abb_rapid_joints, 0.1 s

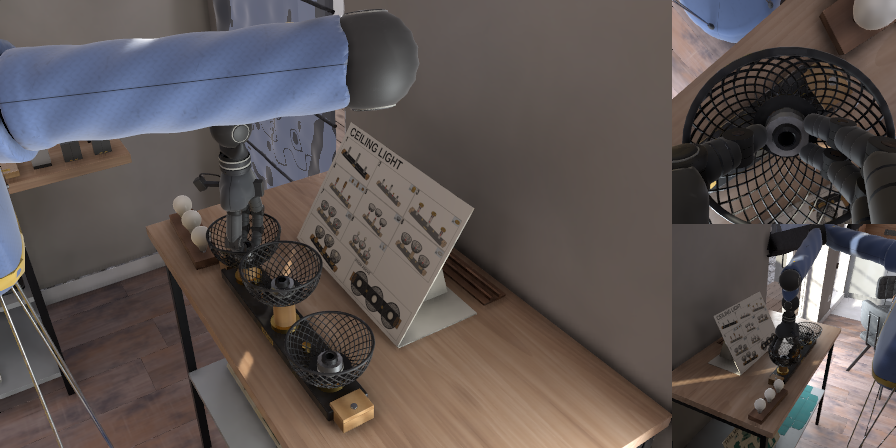R joints 95 27 -112 124 -71 -8 136, 561 -57 112, 0 0 -100, 65 76 0, 31, tips 0 -27 177, 15 28 178, -15 26 178. Torso joints 828. Base. Camera 179 -1085 877, 42 72 -55, 86 -51 -2
MoveAbsJ [95.0,26.5,-112.1,124.4,-71.1,-7.8,136.1], vmax, fine, tool0;
g_MoveTo 31.2;
Set_thumb [0.0,-26.6,176.6];
Set_index [15.2,27.6,177.6];
Set_middle [-15.2,26.4,177.9];
Set_torso [827.9];
Set_base [0.0,0.0,0.0];

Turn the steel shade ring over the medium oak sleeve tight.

MoveAbsJ [94.2,26.7,-111.3,124.4,-71.6,-8.1,149.8], vmax, fine, tool0;
g_MoveTo 16.6;
Set_thumb [0.0,-23.2,175.6];
Set_index [15.2,24.6,177.1];
Set_middle [-15.2,23.9,177.4];
